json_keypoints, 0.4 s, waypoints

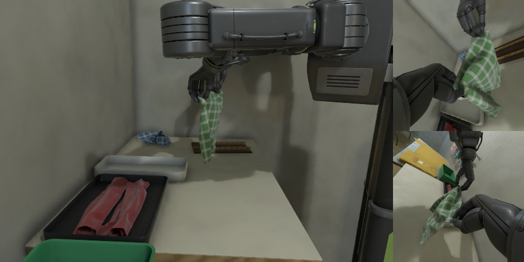R 457 -126 273, 1 17 -99, 12 98 17, 0, tips 13 38 102, 19 47 105, 4 46 104, -11 42 103, -24 44 92. L 437 47 257, 6 -5 -100, -86 50 -7, 0, tips 13 -37 102, 17 -49 105, 4 -49 104, -11 -46 103, -23 -46 92. Base. Camera 66 878 373, 41 -88 -24, -90 -43 2
{"right": {"points": [455.5, -146.2, 391.3, 455.6, -135.8, 271.4, 457.9, -116.2, 274.8], "thumb": [13.1, 38.1, 101.9], "index": [18.5, 46.6, 104.7], "middle": [3.9, 46.1, 104.3], "ring": [-10.7, 42.4, 102.5], "little": [-23.6, 44.3, 91.8]}, "left": {"points": [429.6, 53.0, 376.6, 427.9, 52.3, 256.2, 445.2, 42.4, 257.7], "thumb": [13.1, -37.2, 101.8], "index": [17.0, -48.9, 104.7], "middle": [3.5, -49.0, 104.3], "ring": [-10.9, -45.6, 102.6], "little": [-23.3, -46.3, 91.6]}, "base": [0.0, 0.0, 0.000]}

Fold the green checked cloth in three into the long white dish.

{"right": {"points": [481.9, -125.5, 402.2, 481.2, -117.0, 282.1, 482.9, -97.3, 285.2], "thumb": [14.5, 50.3, 95.9], "index": [17.2, 37.0, 100.7], "middle": [4.1, 42.7, 102.8], "little": [-23.5, 44.3, 91.8]}, "left": {"points": [429.2, 70.3, 395.8, 428.4, 69.5, 275.4, 447.0, 62.1, 277.0], "thumb": [14.5, -49.7, 95.9], "index": [16.6, -40.0, 101.5], "middle": [3.7, -45.3, 102.7], "ring": [-10.9, -45.5, 102.6], "little": [-23.2, -46.3, 91.6]}, "base": [0.0, -0.1, 0.000]}
